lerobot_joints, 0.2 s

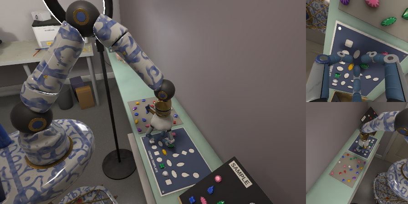R joints 1 36 -37 112 30 43 -23, 427 -217 872, -1 0 -100, 84 -54 -1, 23, tips 0 -19 132, 17 10 133, -17 9 132. Torso joints 524. Base. Camera 43 -568 1467, 55 58 -60, 73 -68 1
{"j1.pos": 0.8, "j2.pos": 35.7, "j3.pos": -37.1, "j4.pos": 111.8, "j5.pos": 30.3, "j6.pos": 43.1, "j7.pos": -23.2, "grip.pos": 16, "thumb_x.pos": 0.0, "thumb_y.pos": -19.3, "thumb_z.pos": 132.4, "index_x.pos": 17.1, "index_y.pos": 9.6, "index_z.pos": 132.7, "middle_x.pos": -17.0, "middle_y.pos": 9.4, "middle_z.pos": 132.4, "t1.pos": 523.6, "forward.pos": 0.0, "left.pos": 0.0, "turn_left.pos": 0.0}

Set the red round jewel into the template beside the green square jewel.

{"j1.pos": -4.8, "j2.pos": 36.5, "j3.pos": -35.7, "j4.pos": 109.5, "j5.pos": 29.7, "j6.pos": 44.0, "j7.pos": -18.2, "grip.pos": 16, "thumb_x.pos": 0.0, "thumb_y.pos": -19.2, "thumb_z.pos": 132.4, "index_x.pos": 17.3, "index_y.pos": 9.8, "index_z.pos": 132.9, "middle_x.pos": -16.5, "middle_y.pos": 8.9, "middle_z.pos": 132.4, "t1.pos": 523.6, "forward.pos": 0.1, "left.pos": 0.0, "turn_left.pos": 0.0}
